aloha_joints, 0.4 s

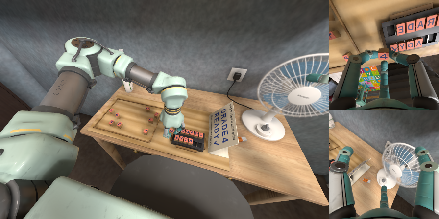R joints 49 73 0 135 -124 90 -77, 448 -315 388, 84 36 -41, 33 -93 -15, 142, tips 0 -82 147, 71 41 147, -71 41 147. L joints 101 26 -107 121 -114 88 -6, 393 77 81, 0 0 -100, 28 -96 0, 21, tips 0 19 147, 18 -12 147, -13 -8 144. Torso joints 271. Base. Head 16 47. Camera 101 21 547, 66 19 -73, 28 -96 0
[1.764, 0.445, -1.870, 2.120, -1.992, 1.544, -0.099, 0.15, 0.000, 0.019, 0.147, 0.018, -0.012, 0.147, -0.013, -0.008, 0.144, 0.852, 1.280, -0.006, 2.355, -2.159, 1.578, -1.343, 1.00, 0.000, -0.082, 0.147, 0.071, 0.041, 0.147, -0.071, 0.041, 0.147, 0.271, 0.000, 0.000, 0.000, 0.285, 0.815]

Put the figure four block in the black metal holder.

[1.822, 0.392, -1.945, 1.994, -1.881, 1.442, -0.983, 0.05, 0.000, 0.015, 0.145, 0.015, -0.005, 0.145, -0.013, -0.008, 0.144, 0.852, 1.280, -0.006, 2.355, -2.159, 1.578, -1.343, 1.00, 0.000, -0.082, 0.147, 0.071, 0.041, 0.147, -0.071, 0.041, 0.147, 0.271, 0.000, 0.000, 0.000, 0.284, 0.815]
